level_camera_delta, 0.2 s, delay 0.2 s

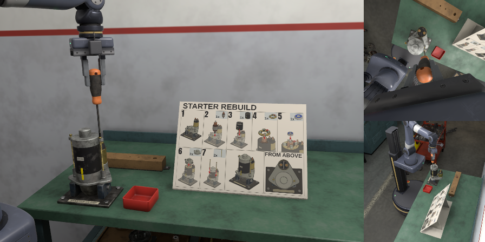R -250 127 889, -1 100 0, 87 1 49, 31. Camera 495, -1 27 96, 100 2 0

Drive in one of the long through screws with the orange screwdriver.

R496480501499457500491
